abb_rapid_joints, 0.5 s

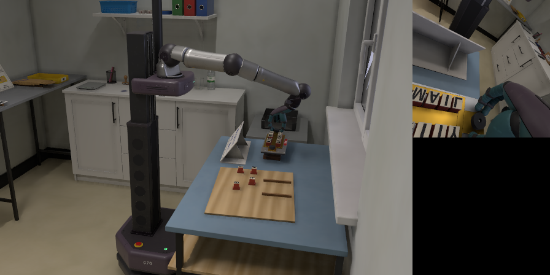R joints 16 92 55 34 -40 100 -147, 611 4 79, 1 1 -100, -93 38 -1, 34, tips 15 22 125, 24 72 125, 7 72 125, -10 40 66, -22 39 60. Torso joints 845. Base. Camera 739 -2013 750, -22 91 -34, 97 24 1
MoveAbsJ [16.5,91.9,55.4,33.7,-40.4,100.1,-147.4], vmax, fine, tool0;
g_MoveTo 34.3;
Set_thumb [15.0,22.4,124.6];
Set_index [23.9,71.7,125.3];
Set_middle [6.6,71.7,125.5];
Set_ring [-9.9,40.1,66.4];
Set_little [-21.5,38.9,59.8];
Set_torso [845.4];
Set_base [0.0,0.0,0.0];

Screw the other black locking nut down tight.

MoveAbsJ [13.2,92.4,53.7,30.5,-42.4,103.7,-153.9], vmax, fine, tool0;
g_MoveTo 34.5;
Set_thumb [14.8,22.2,124.6];
Set_index [23.4,72.4,125.4];
Set_middle [5.9,72.3,125.3];
Set_little [-21.3,38.8,59.9];
Set_base [0.0,-0.1,0.0];
